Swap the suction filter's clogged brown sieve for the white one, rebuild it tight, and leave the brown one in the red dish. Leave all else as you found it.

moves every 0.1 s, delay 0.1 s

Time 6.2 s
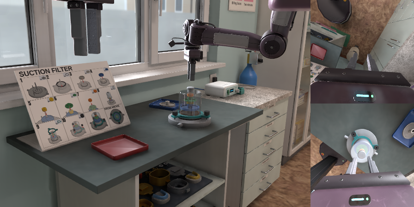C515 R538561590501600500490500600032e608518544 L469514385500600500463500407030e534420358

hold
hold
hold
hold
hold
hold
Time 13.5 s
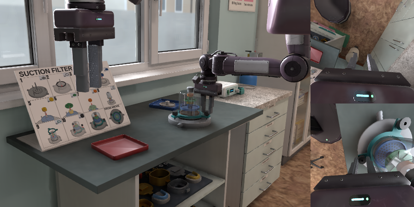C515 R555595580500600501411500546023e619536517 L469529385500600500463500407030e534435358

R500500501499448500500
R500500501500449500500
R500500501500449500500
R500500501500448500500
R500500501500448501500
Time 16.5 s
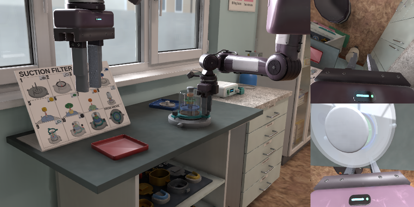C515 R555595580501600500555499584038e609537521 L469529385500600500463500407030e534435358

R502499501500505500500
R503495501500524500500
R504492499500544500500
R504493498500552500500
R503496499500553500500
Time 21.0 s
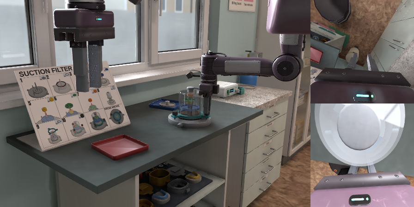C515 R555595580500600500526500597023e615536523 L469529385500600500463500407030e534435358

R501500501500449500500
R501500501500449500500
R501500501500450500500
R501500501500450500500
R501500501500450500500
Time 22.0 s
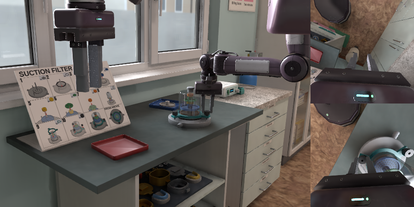C515 R555594580500600500401500486023e619536516 L469528385500600500463500407030e534435358

R500500501500450500500
R500500501500450500500
R500500501500450500500
R500500501500450500500
R500500501500450500500
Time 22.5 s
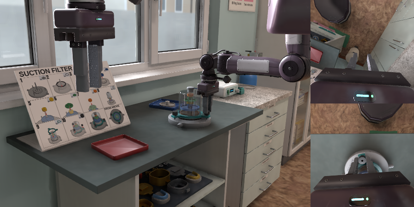C515 R555594580500600500448500415023e618536515 L469529385500600500463500407030e534435358

R500500501500449500500
R499500501500449500500
R499500501500450501500
R499500501500450501500
R499500500500450501500
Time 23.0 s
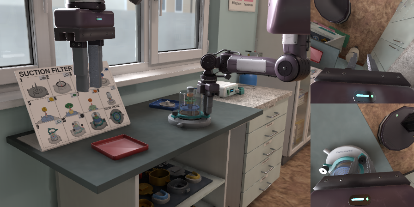C515 R555594580500600500542500409023e615536516 L469528385500600500463500407030e534435358

R499500500500450500500
R500500500500449500500
R500500500499450501500
R500500500499450500500
R500500500500450500500e493500507
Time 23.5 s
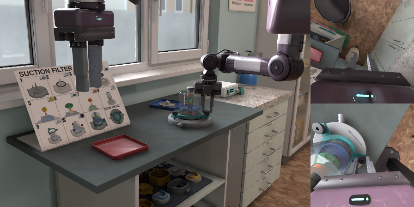C515 R555594580500600500599500484023e611536519 L469528385500600500463500407030e534435358

R500500500500450500500e498500503
R500500500500449500500e500500502
R500500500500449500500e500500502
R500500500500453500500e499500502
R500500500500472500500
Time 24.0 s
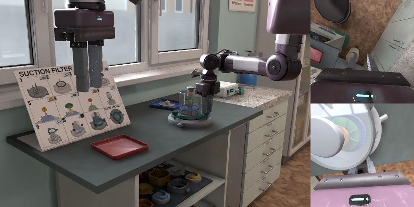C515 R555594580500600500568500573023e609537521 L469529385500600500463500407030e534435358

R500500500500491500500
hold
hold
R500500500500501500514
R500500500500501500509
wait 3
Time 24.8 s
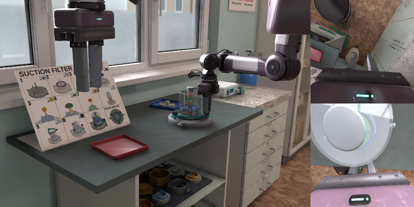C515 R555594580500600500555500584023e609537521 L469528385500600500463500407030e534435358

hold
R503497501500513500500
R504493500500535500500
R504492499500550500500
R504495499500554500500
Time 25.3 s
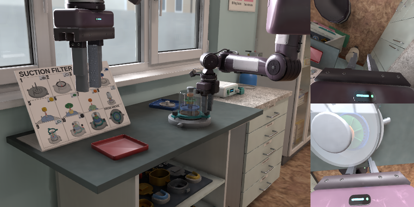C515 R555593580500600500581500559032e609536517 L469528385500600500463500407030e534435358

R503498499500554500500
R502499500500554500500
R501500501500553500500
R501500501500553500500
R501500501500553500500
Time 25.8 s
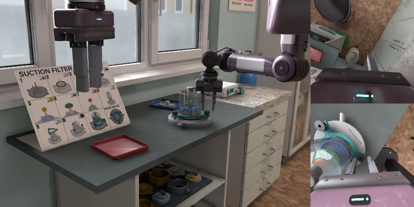C515 R556592580500600500595500469032e613536514 L469529385500600500463500407030e534435358

R501499501501554500500
R501499501501554500500
R501500500500553500500
R502500500500553500500
R501500501500554500500
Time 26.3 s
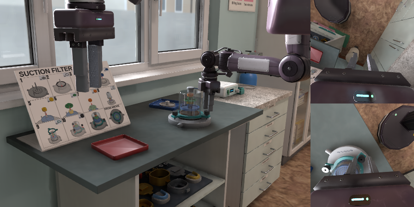C515 R556592580500600500521500402032e618536514 L469529385500600500463500407030e534435358

R501500501500554500500
R501500500500553500500
R502500500500553500500
R502500501500554500500
R501500501500554500500
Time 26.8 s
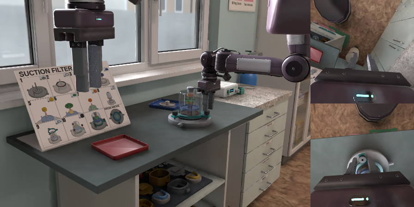C515 R556592580500600500419500441032e621536517 L469529385500600500463500407030e534435358

R500499500500554500500
R501500500500553500500
R501500501500553500500
R501499501500554500500
R501500500500554500500e493500514
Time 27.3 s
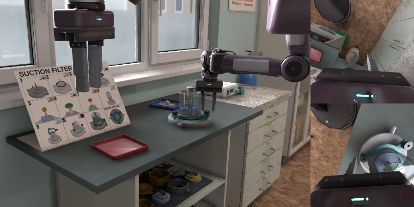C515 R556592580500600500405500531032e620536521 L469529385500600500463500407030e534435358

R501500501500553500500
R501500501500553500500
R501500501500554500500
R500501501500554500500e495501505
R499503502500553500500e494501498
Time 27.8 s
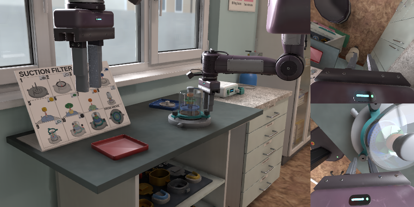C515 R556592580500600500490500600032e617536528 L469529385500600500463500407030e534435358

R499507501500553500500e490501494 L502499500
R499507501500542500500e490501493
R500504500500519500500
R501500500500504500500
hold
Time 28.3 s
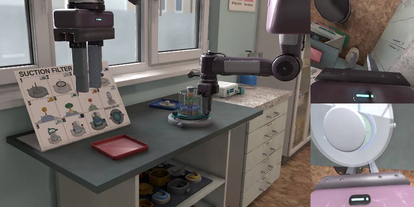C515 R555594580500600500556500583032e614536525 L469529385500600500463500407030e534435358

R501500501
R501500501500500500480
hold
hold
hold
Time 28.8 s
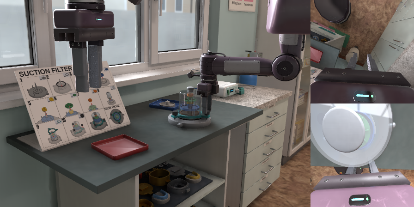C515 R555594580501600500556500583032e614536526 L469529385500600500463500407030e534435358

hold
hold
R501500500500487501500
R501500500500466501500
R501500500500453500500
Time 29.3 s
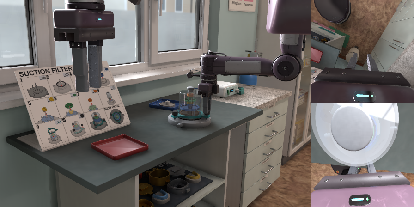C515 R555594580500600500534500594023e615536524 L469529385500600500463500407030e534435358

R501500500499449500500
R501500501499448500500
R501500501500448500500
R501500501500448500500
R501500501500448500500
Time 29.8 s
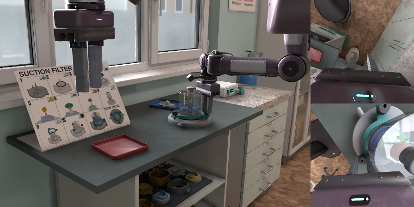C515 R555594580500600500447500585023e618536520 L469529385500600500463500407030e534435358

R501500501500448500500
R501500502500448500500
R501500502500448500500
R501500502500448500500
R500500502500449500500
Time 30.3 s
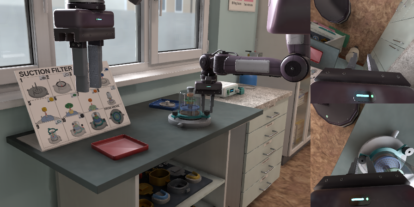C515 R555594580500600500400500499023e619536517 L469529385500600500463500407030e534435358

R500500502500449500500
R500500502500448500500
R500500502500448500500
R499500502500448500500
R499500501500448501500
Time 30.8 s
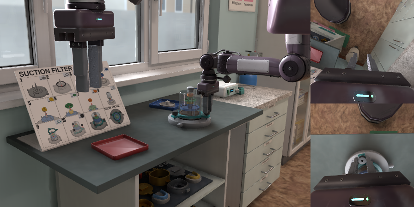C515 R556594580500600500447500415023e618536515 L469529385500600500463500407030e534435358

R499500501500449501500
R499500501500448501500
R499500501500448501500
R499500501500448501500
R499500500499448501500
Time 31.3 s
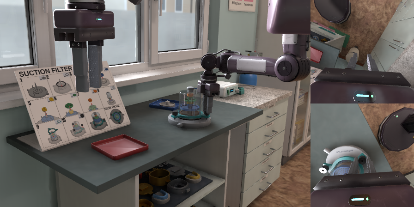C515 R556594580500600500553500415023e614536517 L469529385500600500463500407030e534435358

R499500500499449500500
R499500500500449500500
R499500500500448500500
R499500500499448500500
R500499500499448501500e494500503
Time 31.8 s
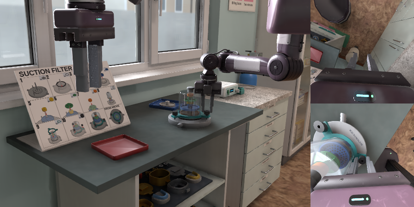C515 R555594581500600500599500489023e610536520 L469529385500600500463500407030e534435358

R500499500500448501500e499500499
R500498500500448500500e498500500
R500498500500448500500e498500500
R501498500500448501500e496499500
R501499500499460501500
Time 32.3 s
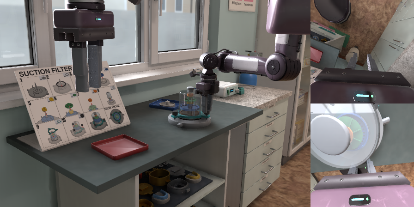C515 R555594580500600500554500584023e608537520 L469529385500600500463500407030e534436358

R501500500499482500500e498499501
hold
hold
hold
R501491500500506500500
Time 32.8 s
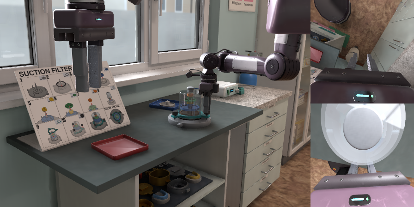C515 R555594580500600500540500592023e608536520 L469529385500600500463500407030e534435358

R502485500500515500500
R505488498500531500500
R507494497500545500500
R508497498500551500500
R508499499501552500500
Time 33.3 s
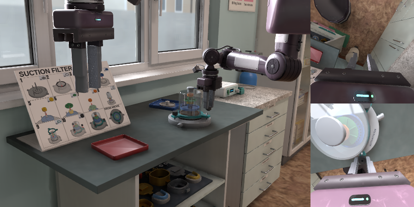C515 R557589579500600500588500548023e608536513 L469529385500600500463500407030e534435358

R510500500500549499500
R514501503500547500500
R518503511500549500500
R521505520500550500500
R523506526500551500500
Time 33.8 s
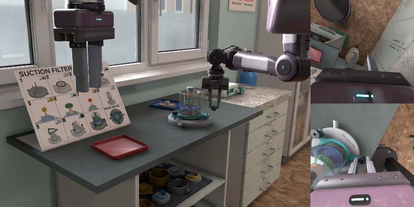C515 R564590582500600500593500464023e613535510 L469529385500600500463500407030e534435358

R523506529500552500500
R522506529501552499500
R522506528501552499500
R522509528500551500500
R520513527500548500500
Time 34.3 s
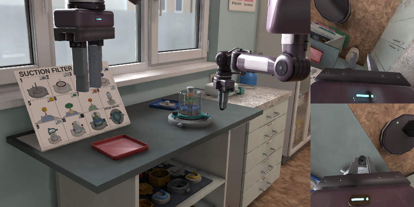C515 R578594599500600500509500400023e613536516 L469529385500600500463500407030e534435358

R516520520500537499500
R511525513501523500500
R506523506501511500500
R502517501
R501509499
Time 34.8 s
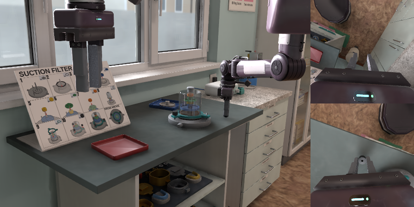C515 R582605605500600500469500405023e613536521 L469529385500600500463500407030e534435358

hold
hold
R501501500
R501501500499500500514
R501501500499500500509
R501501500500500500500
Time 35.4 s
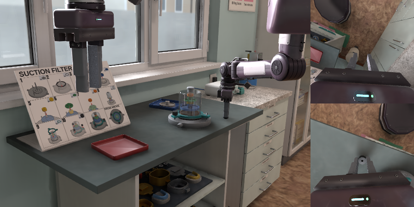C515 R582606605500600500469500405023e613536521 L469529385500600500463500407030e534435358

hold
R501498500
R501486500
R500475498500502500500
R495473491500509500500
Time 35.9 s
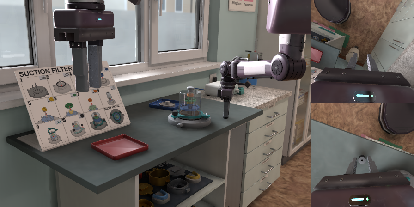C515 R582604605500600500469500405032e613536521 L469529385500600500463500407030e534435358

R489476482500517500500
R482484470500528500500
R476492460499537500500
R473496457499542500500
R471497457500543500500
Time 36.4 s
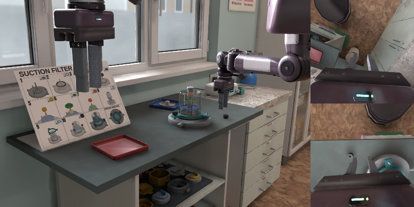C515 R574593592500600500432500426032e618536513 L469529385500600500463500407030e534435358

R469497458500543500500
R466497459500544501500
R462497463500544501500
R458496469499544500500
R452496479499545500500
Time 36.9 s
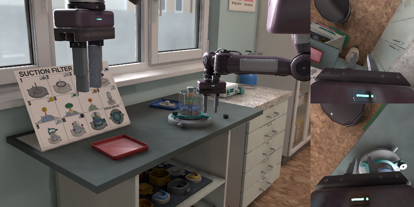C515 R555591569500600501400500502032e626535518 L469529385500600500463500407030e534435358

R449496489500546501500
R449496501500545501500
R450496511499544500500
R456495520499542501500
R466495525500538501500
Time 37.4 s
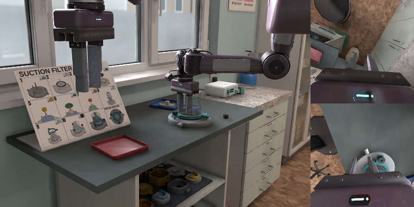C515 R526590565501600500437500578032e602535532 L469529385500600500463500407030e534435358

R481497523500530500500
R494497520500522500500
R506498516501518501500
R514499513501517501500
R511499508500510500500e505502503
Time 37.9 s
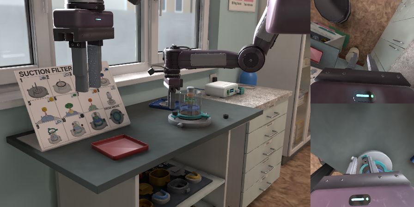C515 R518588578500600500491500600032e587531536 L469529385500600500463500407030e534435357

R504499503500503500500
R501500501
hold
hold
R502502501 L502501500
